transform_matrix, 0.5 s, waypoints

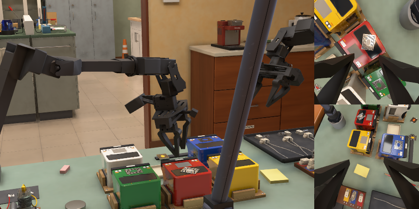R 270 -279 212, -17 52 -84, 98 21 -7, 66. L 206 -4 138, -5 -13 -99, -75 66 -5, 47. Camera -676 387 494, 91 -35 -25, -36 -93 -2
right matrix: -0.139 0.975 -0.171 0.270 0.827 0.209 0.521 -0.279 0.544 -0.069 -0.836 0.212; gripper: 0.066
left matrix: -0.659 -0.750 -0.053 0.206 -0.741 0.659 -0.130 -0.004 0.133 -0.047 -0.990 0.138; gripper: 0.047

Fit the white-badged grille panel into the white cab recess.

right matrix: -0.138 0.976 -0.170 0.270 0.827 0.208 0.521 -0.279 0.544 -0.069 -0.836 0.212
left matrix: -0.703 -0.702 -0.114 0.183 -0.693 0.712 -0.112 -0.026 0.160 0.001 -0.987 0.117; gripper: 0.045
